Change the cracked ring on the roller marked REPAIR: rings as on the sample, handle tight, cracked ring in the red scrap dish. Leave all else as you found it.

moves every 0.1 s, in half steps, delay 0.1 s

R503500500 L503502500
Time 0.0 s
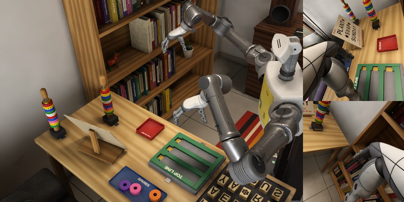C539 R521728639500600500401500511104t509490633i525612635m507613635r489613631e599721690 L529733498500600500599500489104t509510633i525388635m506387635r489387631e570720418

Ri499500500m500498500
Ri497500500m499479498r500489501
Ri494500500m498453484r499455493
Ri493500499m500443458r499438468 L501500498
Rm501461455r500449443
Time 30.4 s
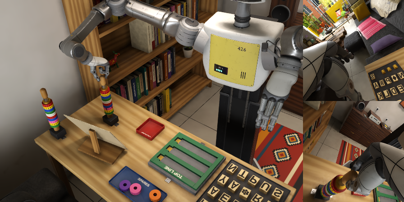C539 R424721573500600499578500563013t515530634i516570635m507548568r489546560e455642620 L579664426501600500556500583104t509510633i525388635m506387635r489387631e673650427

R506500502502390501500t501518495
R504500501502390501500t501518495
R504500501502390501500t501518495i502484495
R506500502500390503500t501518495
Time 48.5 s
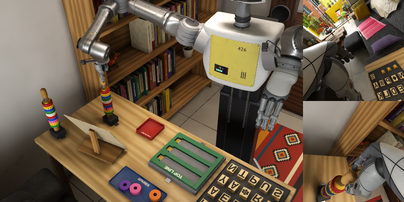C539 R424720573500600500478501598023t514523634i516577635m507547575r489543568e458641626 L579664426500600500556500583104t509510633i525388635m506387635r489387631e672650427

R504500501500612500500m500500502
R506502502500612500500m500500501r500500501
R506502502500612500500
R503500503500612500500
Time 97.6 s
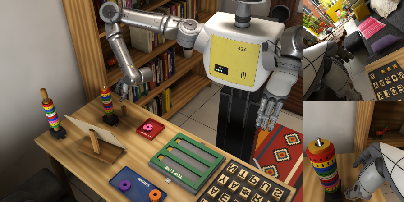C539 R440758580455588484463498593038t513514634i516588636m507547580r489544571e448651609 L579664426500600500556500583104t509510633i525388635m506387635r489387631e672650427

R505514509515482471500e508494522
R505514509517484470500e506498515
R504514508517484470500
R504514508515484471500
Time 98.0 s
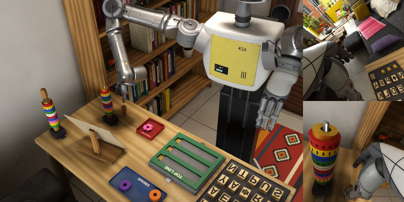C539 R442762582478597490451498587038t513514634i516588636m507547580r489544571e451649616 L579664426500600500556500583104t509510633i525388635m506387635r489387631e672650427

R505520507513486474500
R505530504509488479500
R505540504506492487500
R505542504
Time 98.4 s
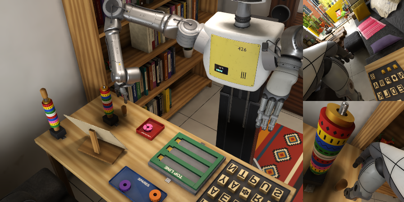C539 R443766583497600498442500582038t513514634i516588636m507547580r489544571e451649616 L579664427500600500556500583104t509510633i525388635m506387635r489387631e672650427

R503526503501500498500
hold
hold
hold
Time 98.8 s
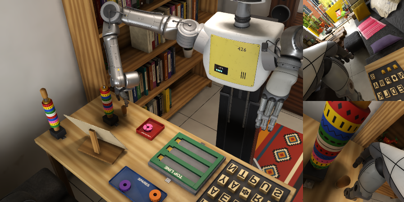C539 R443772584500600500441500581038t513514634i516588636m507547580r489544571e449652612 L579664426500600500556500583104t509510633i525388635m506387635r489387631e672650427

hold
R503514503i500498500
R503528503t501503500i500495500
R503538503t501507500i500492500
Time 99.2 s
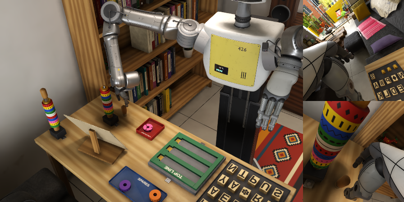C539 R443773584500600500441500581037t513514634i516587636m507547580r489544571e448653611 L579664426500600500556500583104t509510633i525388635m506387635r489387631e672650427

R503544503t502509500i500490500
R504538501t501509500i500489499
R504526501t501508500i500489499e487522462
R506514502t501508500i500494500
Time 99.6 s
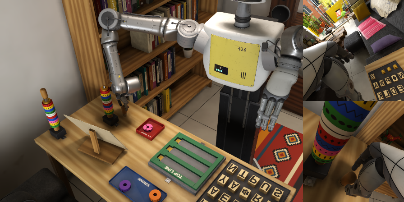C539 R443782584500600500441500581023t514523634i516576636m507547580r489544571e446658605 L579664426500600500556500583104t509510633i525388635m506387635r489387631e672650427

R504504501t501508500i500496500
Rt500499500i500499500
Rt500503499i501493498m500500499
Rt500510497i502486496m500500497r500500497
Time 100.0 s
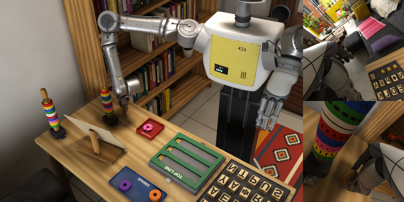C539 R443783584500600500441500581015t515528634i516571636m507547580r489544571e445659603 L579664426500600500556500583104t509510633i525388635m506387635r489387631e672650427

Rt501516496i502484495m500500496
Rt501516496r500500497
Rt501517495i502484495m500500497r500500497
Rt501517495m500500497r500500497
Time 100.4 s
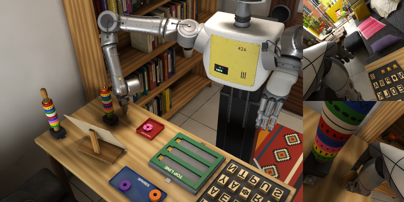C539 R443783584500600500441500581013t515528634i516569635m507547576r489544568e445659603 L579664426500600500556500583104t509510633i525388635m506387635r489387631e672650427

Rt501517495m500500497r500500497
R503498503t501516496m500500497r500501497
R503484503t501516496m500500497r500501497
R502464501500498500500t501516496m500500497r500501497
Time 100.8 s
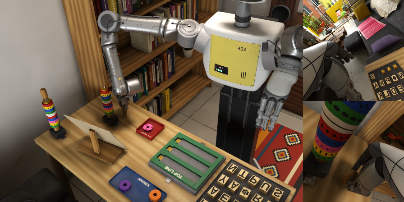C539 R443783584500600500441500581013t515529634i516569635m507547572r489544564e445659603 L579664426500600500556500583104t509510633i525388635m506387635r489387631e672650427

R492442504500490500500t501516496i503484495m500500497r500501498
R479422507500480500500t501516496m500501498
R467410512502472501500t501516496m500501498r500501499
R460404514500466503500t501516496
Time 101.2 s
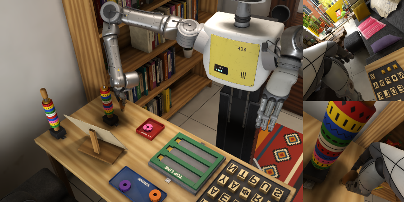C539 R440771585501600500435501576013t515529634i517569635m507548569r489546561e450651614 L579664426500600500556500583104t509510633i525388635m506387635r489387631e672650427

R455400515499462502500t501516496
R455400515500462500500t501516496
R455400515500462500500t501516496e575494583
R456400513499462502500t501516496e570500569
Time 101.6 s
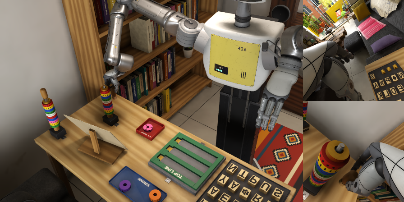C539 R431750587501600500417500556014t515529634i517569635m507548567r489546560e467643639 L579664427500600500556500583104t509510633i525388635m506387635r489387631e672650427

R460404509499462502500t501516496e555502549
R466410504500462503500t501516496e539502531
R476420488499462502500t501516496e520502513
R489432476500462500500t501516496e505502504
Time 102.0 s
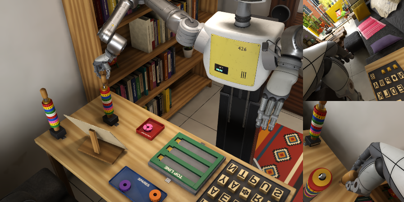C539 R421729589500600500405500531014t515529634i517569635m507548567r489546560e485643655 L579663427500600500556500583104t509510633i525388635m506387635r489387631e672650427

R503446458500462500500t501516496
R513458449499464502500t501516496
R521474445499468502500t501516496
R524488448500474500500t501516496
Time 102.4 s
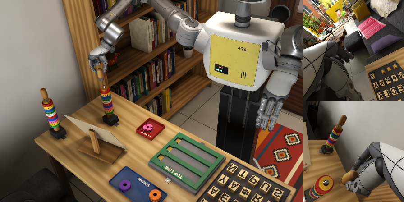C539 R420717581500600500400500504014t515529634i517569635m507548567r489546560e488643657 L579664426500600500556500583104t509510633i525388635m506387635r489387631e672650427

R520508465498484499500t501516496
R511520483498492499500t501516496
R507518495500496500500t502516496
Rt502516496
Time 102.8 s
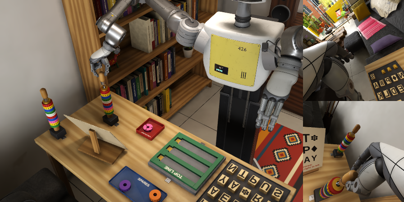C539 R423717573500600500400500490014t515529634i517569635m507548567r489546560e485643655 L579664426500600500556500583104t509510633i525388635m506387635r489387631e672650427

Rt502516496
Rt502516496
Rt502516496
Rt502516496
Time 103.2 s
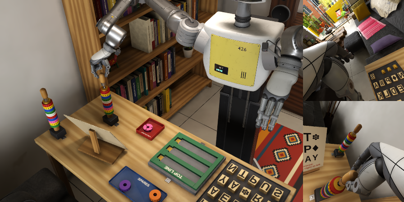C539 R424718572500600500401500489014t515529634i517569635m507548567r489546560e485642655 L579664426500600500556500583104t509510633i525388635m506387635r489387631e672650427

R504502501t502516496
R504506501t502516496
R507510501t502516496
R506510502
R504510501
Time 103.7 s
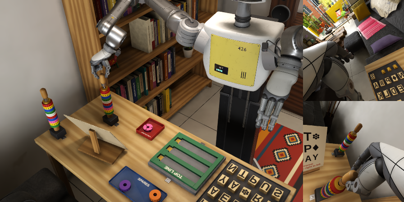C539 R424720572500600500401500489014t515529634i517569635m507548567r489546560e485642654 L579664426500600500556500583104t509510633i525388635m506387635r489387631e672650427

R504508501
Re474506482
R504498501e475496480 L506502502
Re475492480
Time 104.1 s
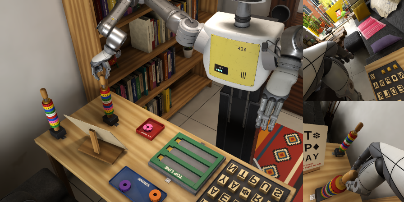C539 R424721572500600500401500489013t515530634i517569635m507548567r489546560e484643654 L579664426500600500556500583104t509510633i525388635m506387635r489387631e672650427

hold
hold
hold
hold
R505498504499516502500
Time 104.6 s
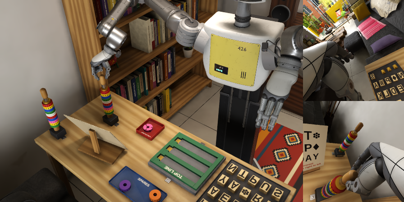C539 R424721572500600500401500489013t515530634i517569635m507548567r489546560e484642654 L579664427500600500556500583104t509510633i525388635m506387635r489387631e672650427

R505500504499538502500
R503500503500568500500
R503500503500594500500
R503500503500606500500
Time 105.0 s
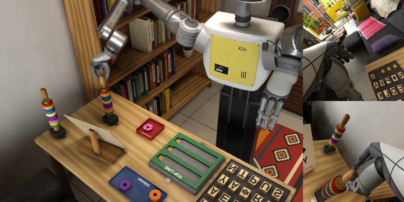C539 R424721572500600499404500527013t515529634i517569635m507548567r489546560e478641649 L579664427500600500556500583104t509510633i525388635m506387635r489387631e672650427

R504500501501610498500
R504500501501610498500
R506500502503610500500
R506500502501610498500
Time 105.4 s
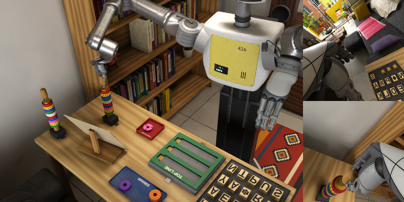C539 R424721573499600499453501588014t515529634i517569635m507548567r489546560e463641632 L579664427500600500556500583104t509510633i525388635m506387635r489387631e672650427

R504500501501610498500
R504500501501610498500e463512437
R504500501500608500500
R504500501500608500500
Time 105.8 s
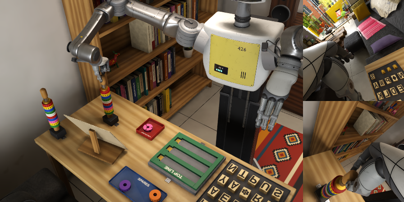C539 R424721573500600500533500594013t515529634i517569635m507548567r489546560e455643621 L579664427500600500556500583104t509510633i525388635m506387635r489387631e672650427

R504500501500608500500
R504500501500608500500
R504500501499608502500
R504500501499608502500
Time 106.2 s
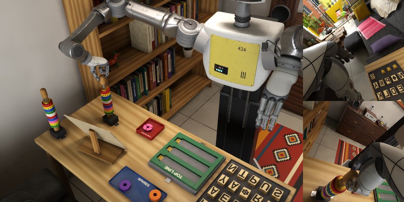C539 R424721573500600501592499540013t515529634i517569635m507548567r489546560e455644621 L579664427500600500556500583104t509510633i525388635m506387635r489387631e673650427

R503500503497608500500
R503500503497608500500
R503500503499610502500
R503500503499610502500e538492548
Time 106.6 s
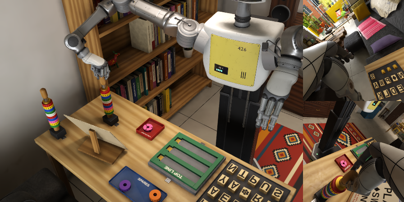C539 R424721573501600501592500461013t515529634i517569635m507548567r489546560e461643630 L579664427500600500556500583104t509510633i525388635m506387635r489387631e673650427

R503500503497608503500
R503500503497608503500
R503500503499610502500
R503500503499610502500e553486540
